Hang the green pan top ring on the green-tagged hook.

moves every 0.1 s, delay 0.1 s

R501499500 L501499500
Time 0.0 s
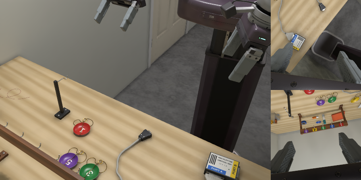C539 R480598456458562434584499446094e513494492 L562596397474596509507493599094e606485420

B505500500
B518500500
B534500500
B545500501
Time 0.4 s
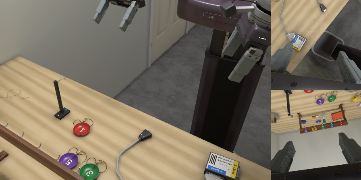C539 R479597453458561433584499446094e512494489 L561595395473596508507493600094e605485417

B548500501
B543500500
B531500500
hold
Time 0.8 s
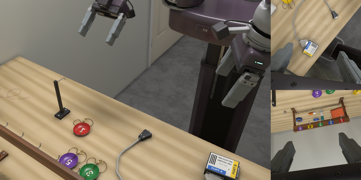C539 R470598431458562434584499446094e504494472 L552597373474596510507492599094e598485399

hold
hold
hold
L499502494
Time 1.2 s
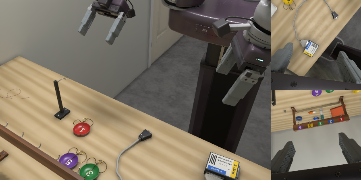C539 R471597434458561433584499446094e503494469 L553595376473596508507493600094e597485397

hold
hold
hold
hold
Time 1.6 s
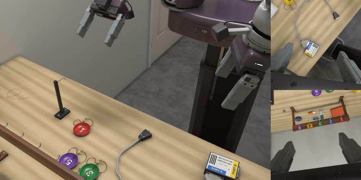C539 R470598431458562434584499446094e503494469 L552596373474596509507492599094e597485396

R500504497500501499460
R496511490501502498460
R493520479502503496460
R492529471502505494471
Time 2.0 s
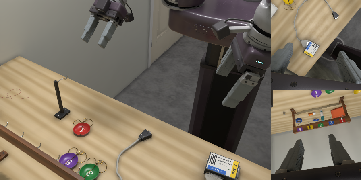C539 R469601429458563435583497444041e501496467 L552596374474596509507493599094e597485396

R496535467503506493500
R501537467505506493500
R506538468506505493500
R510538470506505493500
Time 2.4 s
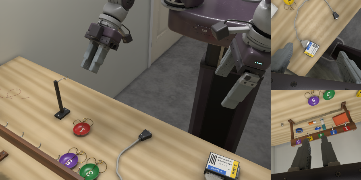C539 R467616415460571441578492438025e493505452 L552596374474596509507493599094e597485396

R512540472507506494500
R513542474507506495500
R511543475507505495500
R509543476508505496500
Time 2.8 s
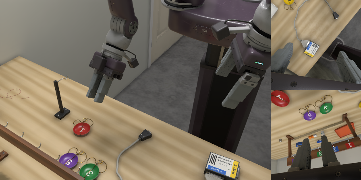C539 R471634402463579451572492431025e492518432 L552596374474596509507493599094e597485396

R508543476508505497500
R507544477508504497500
R505545480507504498500
R504544483506503499500
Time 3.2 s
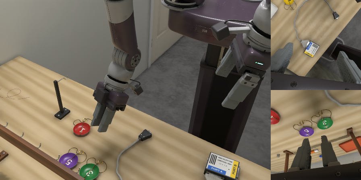C539 R474654392464586463567497426025e495533415 L552596374474596509507493599094e597485396

R502537487504502499500
R499530491502502499500
R498520494
R499512497
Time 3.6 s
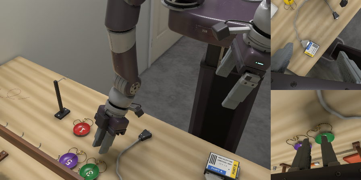C539 R474669386464588469564500423025e497548407 L552596374474596509507493599094e597485397

hold
R500501501
hold
hold
